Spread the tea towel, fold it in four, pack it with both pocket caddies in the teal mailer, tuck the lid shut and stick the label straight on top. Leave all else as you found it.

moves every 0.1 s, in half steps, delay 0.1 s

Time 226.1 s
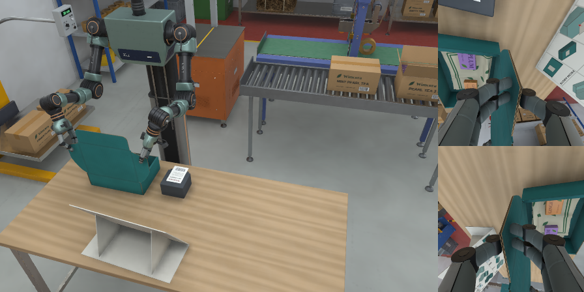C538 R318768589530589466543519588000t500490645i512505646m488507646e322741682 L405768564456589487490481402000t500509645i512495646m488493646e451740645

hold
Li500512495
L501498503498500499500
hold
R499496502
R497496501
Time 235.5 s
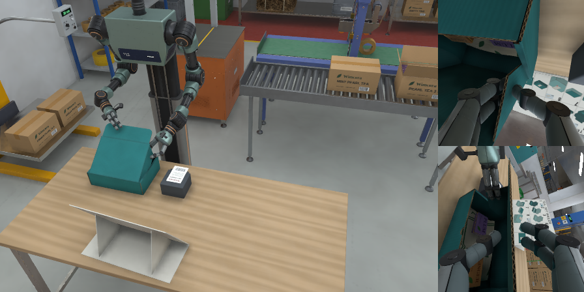C538 R365772631555531423487412455028t500477645i512522647m488522647e356741751 L405795603441545433581522445000t500508644i512495646m488493646e460745715

Rt500505500i500494500m500495500 Lt500495498i500507496m500509496
Lt500501500i500499500m500499500
Rt500505500i500494499m500495500 Lt500502500i500498500m500498500
Rt500505500i500494499m500495500 Lt500503500i500497500m500497500
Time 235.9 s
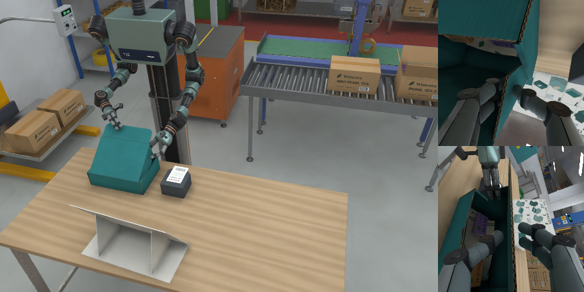C538 R365772631555531423487412455019t500481645i512517647m488518647e356741751 L405795603441545433581522445000t500510644i512493647m488492647e460745715

Rt500505500i500494500m500495500 Lt500503500i500496500m500497500
Rt500505500i500495500m500495500 Lt500509501i500489500m500491500
Rt500505500i500501500m500495500 Lt500513501i500487500m500488500
Rt500505500m500495500 Lt500510501
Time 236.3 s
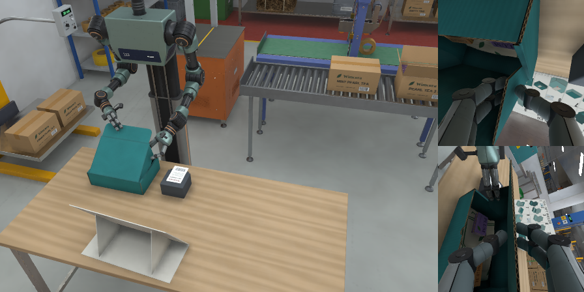C538 R365772631555531423487412455007t500488645i512513647m488512647e356741751 L405796603441546433580523445017t500518645i512484647m488484646e460745715

Rt500505500m500495500 Lt500504500
Rt500505500m500499500 Li500497500
Rt500502499i500498499m500497499
Rt500506497i500493498m500493497
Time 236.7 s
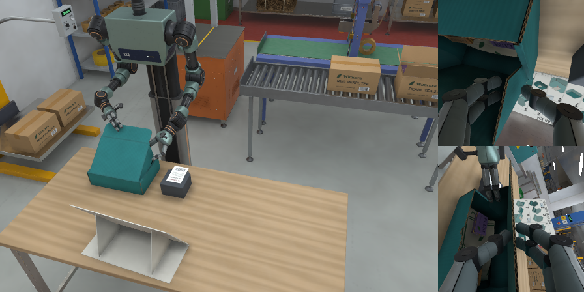C538 R365772631555531423487412455003t500493646i512514647m488510647e356741751 L405795603441545433580523445027t500523645i512478647m488478647e460745715

Rt500512493i500488496m500488495
Rt500515492i500487495m500485493
Rt500514492
Rt500514492m500485493
hold
L504490514
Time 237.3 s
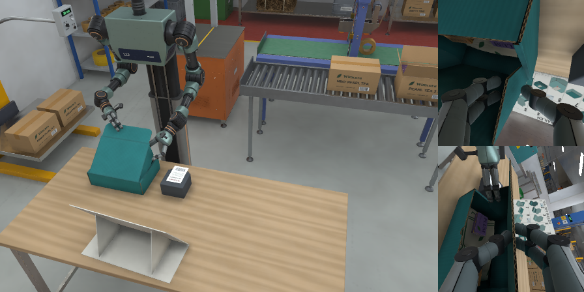C538 R365772631555531423487412455000t500495644i512510645m488509646e356741751 L405795603441545433580523445028t500523645i512478647m488478647e460745715

Rt500514493 L509478530
L513470544500502500500
L515468549
L534472537
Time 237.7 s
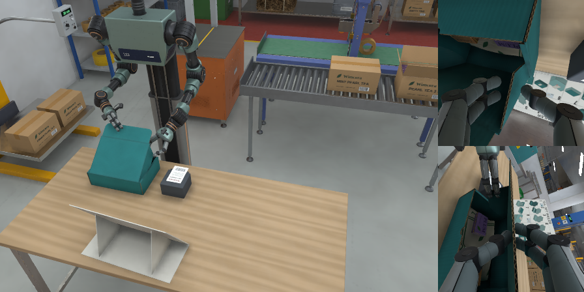C538 R365772631555531423487412455000t500495644i512510645m488509646e356741751 L407792608441546433580523445028t500523645i512478647m488478647e461742720

L560478516
L575480491507498504500
L576478469516492508500
L560478459528486510500
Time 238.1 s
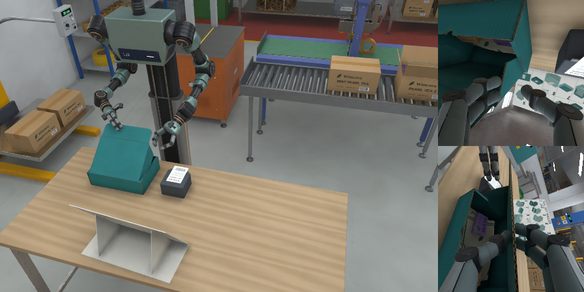C538 R365772632555531423487412455000t500495644i512510645m488509646e356741751 L418787612441546434580525445028t500523645i512478647m488478647e478737722

L536480463538482513500
L517480468544478515500
L510482472546476513500
L510478465556472517500
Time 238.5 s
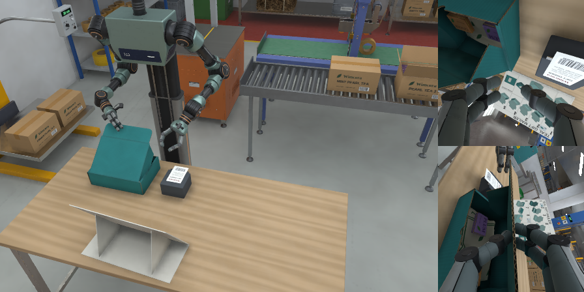C538 R365772632555531423487412455000t500495644i512510645m488508646e356741751 L427783605443557441582544464028t500523645i512478647m488478647e494735710

L508474450570466524500
L502474437581458529500
L491480434583450530500
Rt500513493i500488495 L474488434579444529500
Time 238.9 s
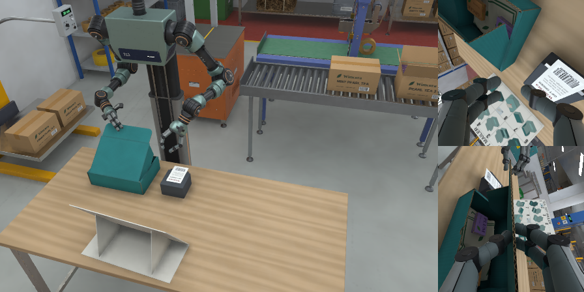C538 R365772631555531423487412455000t500495644i512510645m488508646e356741751 L429778595445573460576564511028t500523645i512478647m488478647e498737688

L457498435576436526500
L443508437573430522500
L435514436573428522500
L430518438570428524500
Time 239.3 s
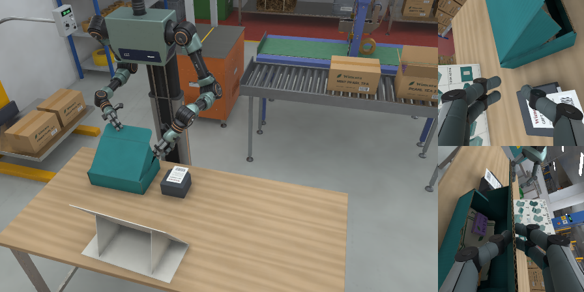C538 R365772631555531423487412455000t500495644i512510645m488508646e356741751 L419779579443580479537547580028t500523645i512478647m488478647e474745663

L424522445566428522500
L416530455563430519500
L407536464554432516500
L398540472548434514500
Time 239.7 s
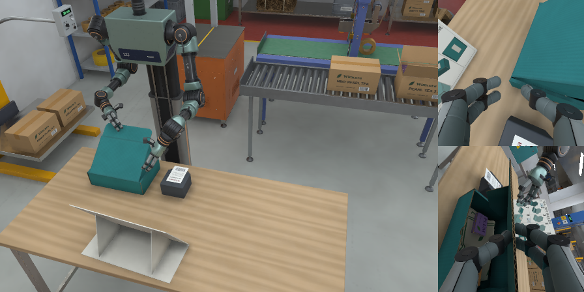C538 R365772631555531423487412455000t500495644i512510645m488508646e356741751 L405784569439579488491508599028t500523645i512478647m488478647e459744653

L392544476548434514500
L398544483547436512500
L417540489539446509500
L434536497529458508500
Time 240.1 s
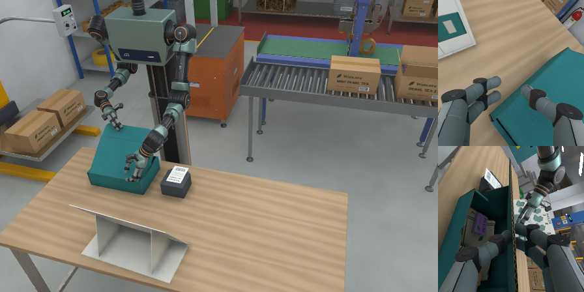C538 R365772631555531423487412455000t500495644i512510645m488508646e357741751 L382793563438577487448472580028t500523645i512478647m488478647e442740647

L453528501515476505500
L465524505
L470524507500498500500
L472524509
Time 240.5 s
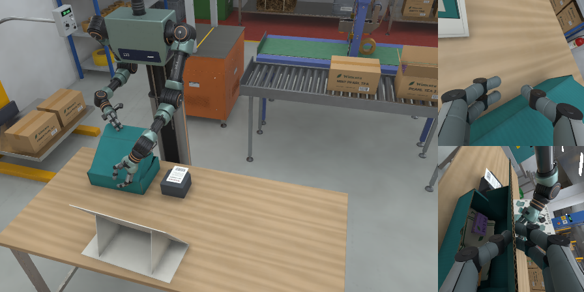C538 R365772631555531423487412455000t500495644i512510645m488508646e357741751 L370800563437577485434459563028t500523645i512478647m488478647e434737644

L473526512
L472528514
L475526513
L475526513
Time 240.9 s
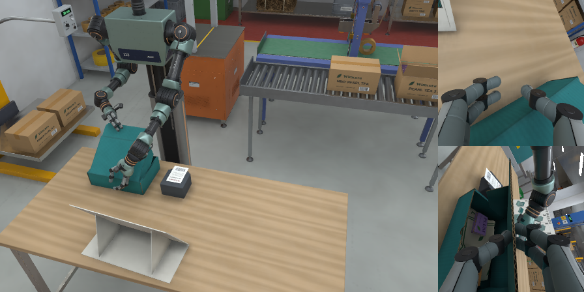C538 R365772631555531423487412455000t500495644i512510645m488508646e356741751 L364807565438577485434459563028t500523645i512478647m488478647e429734642

L477524513
L482518511
L491510508
hold
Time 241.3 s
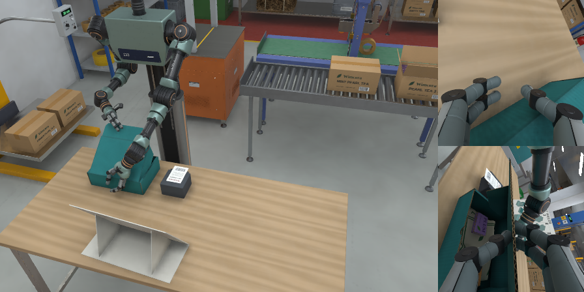C538 R365772631555531423487412455000t500495644i512510645m488508646e356741751 L359812567438577485434459563028t500523645i512478647m488478647e427732640

hold
R503504505484500505500 Lt500497500i500503500m500503500
R504508508465500509500 Lt500496500i500505500m500505500
R502512511458500511500 Lt500496500i500505500
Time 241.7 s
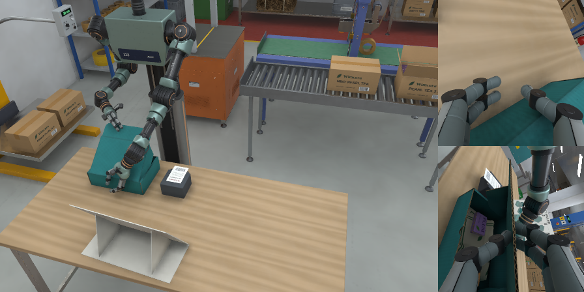C538 R365772631555528421488410459000t500495644i512510645m488508646e357741752 L359812567438577485434459563027t500522645i512478647m488478647e427731640

R502512511459502514500i500486494m500487494 Lt500496500i500505500m500505500
R503512509459502514500 Lt500496500i500505500m500505500
R503512509458502513500 Lt500496500i500505500m500505500
R502520507458500513500 L502496507t500496500i500505500m500505500
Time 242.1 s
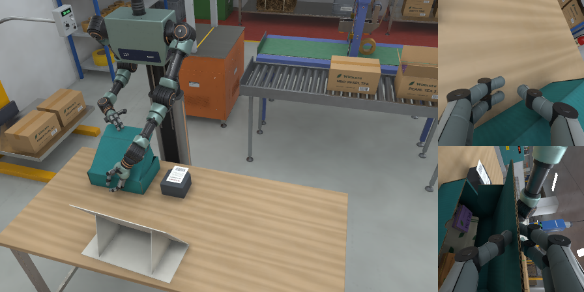C538 R365775633553506415497400491000t500495644i512512646m488507646e355741753 L359812567438577485434459563014t500516645i512485647m488485647e427731640

R501526504458500513500t500512494i500483492m500489495 L504496512t500496500i500505500m500505500
R499524497458500513500 L504498512t500496500i500505500m500505500
R496522488459500514500i500481491m500490495 L503498509t500496500i500505500m500505500
R493516477466502514500 L502498507t500496500i500505500m500505500
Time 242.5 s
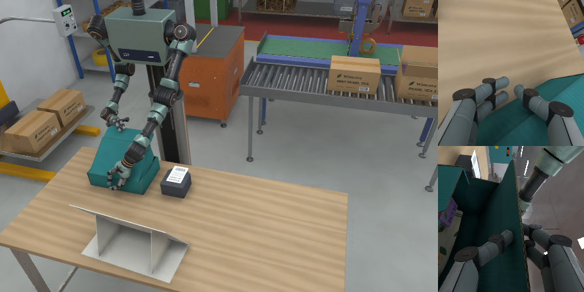C538 R365779634553486416504402519000t500495644i512514647m488506646e352744747 L360812569438577485434459563005t500512645i512490647m488490647e427734643

R492512468473502510500i500479490 Lt500496501i500505500m500505500
R491510459483500507500 Lt500497501
R491508457490500505500t500508497i500476490m500488495 Lt500499499i500504498m500504498
R494504466496502505500t500510495i500482494m500485494 Lt500499499i500505498m500505498
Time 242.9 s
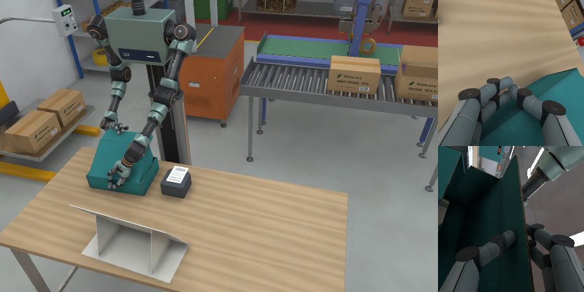C538 R363782629554473420509408538000t500498642i512516647m488509647e348748736 L359811568438576484434459563000t500504645i512494647m488494647e427734643

Rt500512493i500486496m500484493 L503508516t500500499i500503499m500503499
R502500494i500490496m500483492 Lt500499500i500503499m500503499
hold
R501500496
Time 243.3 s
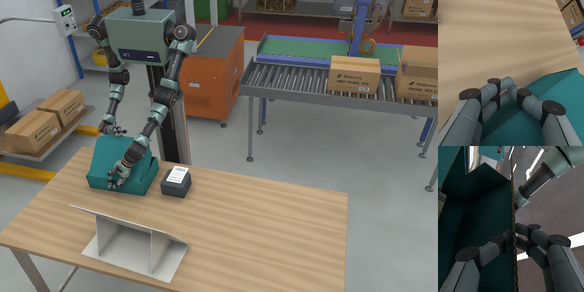C538 R362782626554472421511409540000t500497643i512512646m488511647e347749732 L360811568438577484434459563000t500504644i512495647m488495647e427734643

R499500489502498501500
R496500482504494501500 Lt500500499
R492500478504494499500 Lt500501500
R491500478504494499500 Lt500500499
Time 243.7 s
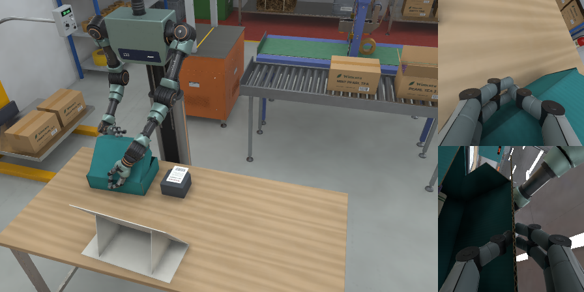C538 R362782624556472422511409540000t500497643i512512646m488512647e346749730 L360811568438577484434459563000t500504644i512495647m488495647e427734643

Ri500491497m500479491 Lt500499500
Rm500480492
hold
hold
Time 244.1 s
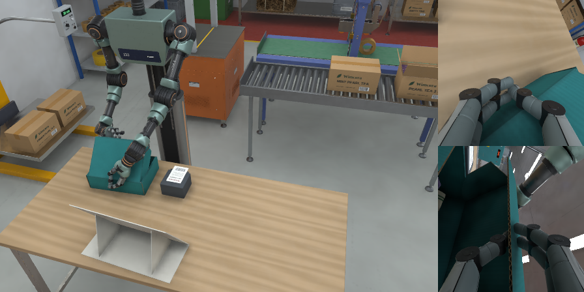C538 R361782622557472423509409540000t500497643i512511646m488514647e344750728 L360811568438577484434459563000t500504645i512495647m488495647e427734643

Rt500513492i500493498 Lt500500499
Lt500500499
hold
Rt500512493m500482493 Lt500499500
R499502497506498502500t500505497i500497499m500491497
R497502497508496501500t500499500i500501500m500500501
R495504496509496499500t500498500i500502500m500501500
R496508492509498499500t500497500i500503500m500502500
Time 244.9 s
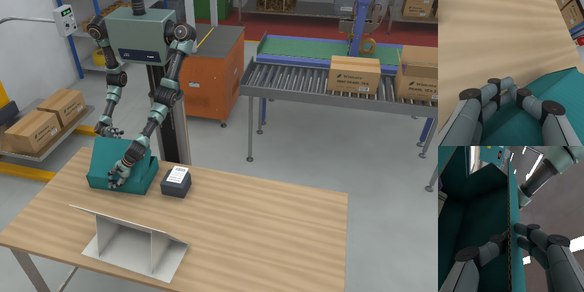C538 R360782622559474423509408538001t500496644i512512647m488515648e344750728 L360811568438577484434459563000t500504645i512495647m488495647e427734643

R500508494516498497500t500496500i500503499m500501499
R501504496527498494500t500487501i500508499m500504498
R502502501534500494500t500482502i500513499m500507497
R502502501536500493500t500484502i500514499m500505497
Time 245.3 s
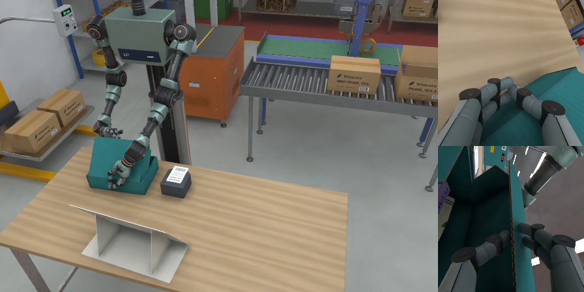C538 R360784621559483421506403525019t500488644i512520646m488527648e344749732 L360811568438577484434459563000t500504645i512495647m488495647e427734644

R502500501537500491500t500490501i500507500m500501497
R500500500537500491500i500500501m500496498
R499500502538500494500i500496501m500492499
R499500502538502494500i500496500m500490499
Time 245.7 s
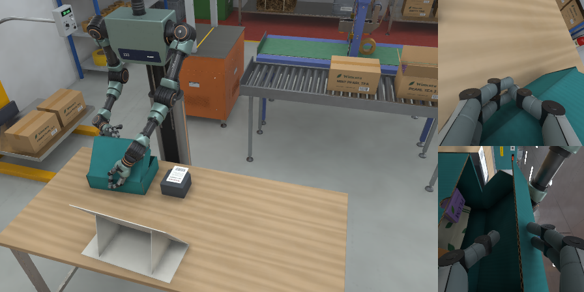C538 R360785622559500419500400500041t500475646i512529647m488536646e345748737 L360811568438576484434459563000t500504645i512495647m488495647e427734644

R500498500537502491500m500488499
R500494500539502490500m500486499
R500492500541500493500m500484499
R500492500541500493500m500484499
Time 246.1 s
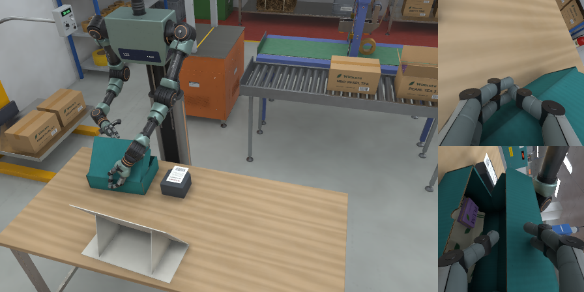C538 R360784622559515421495403478039t500474646i512526646m488534646e346747740 L360811568438577484434459563000t500504645i512495647m488495647e427734643

R500492500541502493500m500485499
R501490498541502493500m500488499
R499494497530502493500
Rm500495500
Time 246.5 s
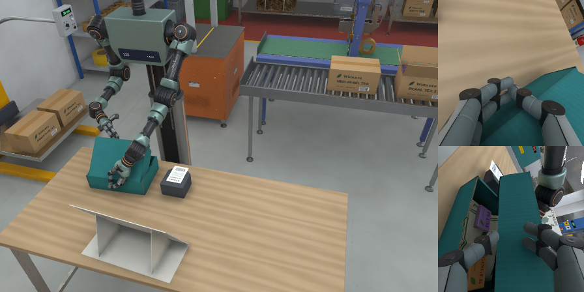C538 R361782623561534428490414450032t500474646i512526646m488521645e346747740 L360811568438576484434459563000t500504645i512495647m488495647e427734643

Rm500499500
Rm500502501
Rm500504501
Rm500505502
Rm500506502
Rm500507502
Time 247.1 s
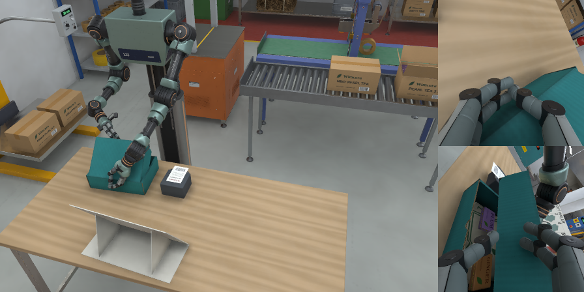C538 R361782623561536429489416448031t500474646i512526646m488520645e346747739 L360811568438577484434459563000t500504645i512495647m488495647e427734644

Rm500508502
Rm500508502
Rm500508502
Rm500507502
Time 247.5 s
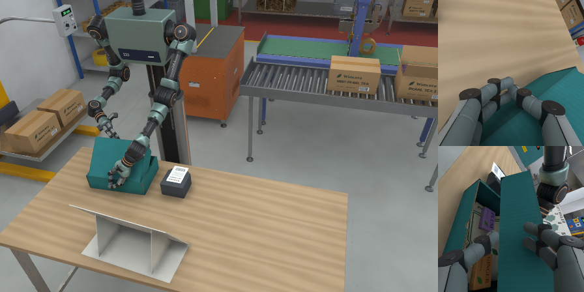C538 R360782623561536429489416448034t500474646i512526646m488524646e346747740 L360811568438577484434459563000t500504645i512495647m488495647e427734644

Rm500506502
hold
hold
R501498496499502502500t500504500i500496500m500497500
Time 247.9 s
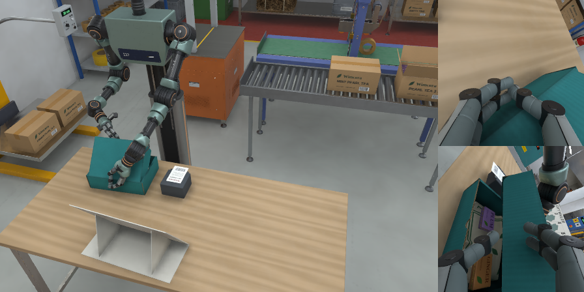C538 R360782623561536429488416448036t500474646i512526646m488529647e346747740 L360811568438577484434459563000t500504645i512495647m488495647e427734644

R500496494t500505500i500495500m500495500
R500494494499502502500t500505500m500494500
R500494494497502501500t500505500i500495500m500495500
R499494496497502501500t500505500i500495500m500495500
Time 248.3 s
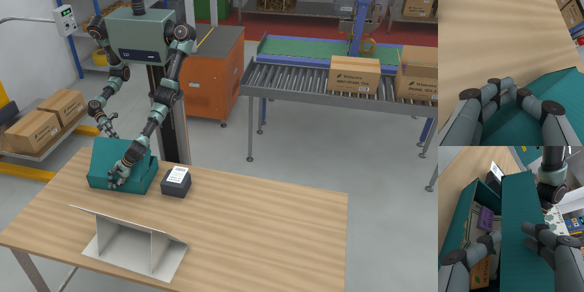C538 R360782622560535428489415449028t500479646i512522646m488526647e347747740 L360811568438577484434459563000t500504645i512495647m488495647e427734644

R499494496495502503500t500505500i500495500m500495500
R500496494486500504500t500505500i500495500m500495500
R499500496475500506500t500505500i500495500m500496500
R499504496470502507500t500505500i500495500m500496501
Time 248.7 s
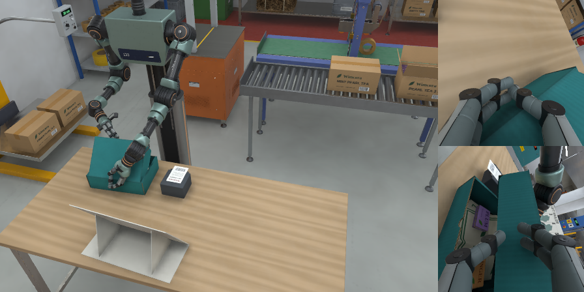C538 R360781621560530426491410457015t500485646i512516646m488519646e347747740 L360811568438577484434459563000t500504645i512495647m488495647e427734644

R499504496470502509500t500505500i500495500m500497501
R499502496468502508500t500505500i500495500m500496501
R499502497468500508500t500505500i500495500m500496500
R501504498470500507500t500505500i500495500m500495500
